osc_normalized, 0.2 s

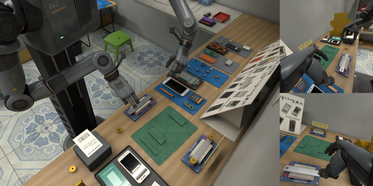R 361 19 168, 7 32 -94, 90 -42 -8, 58, tips 17 12 123, 27 84 125, 6 89 124, -13 41 66. L 429 263 186, -37 -28 -88, -61 79 0, 38, tips 17 -9 124, 27 -83 125, 6 -44 75, -13 -40 67. Base. Camera 682 -429 819, -35 57 -75, 84 54 2

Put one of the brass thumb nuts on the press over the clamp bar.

[-0.002, -0.284, -0.045, -0.067, -0.013, 0.062, 0.08, 0.000, 0.014, 0.000, -0.001, -0.015, -0.001, 0.000, -0.044, 0.000, 0.000, 0.000, 0.000, 0.000, 0.000, 0.000, 0.000, 0.000, 0.000, 0.21, 0.000, 0.000, 0.000, 0.000, 0.000, 0.000, 0.000, 0.000, 0.000, 0.000, 0.000, 0.000, 0.000, 0.000, 0.000]
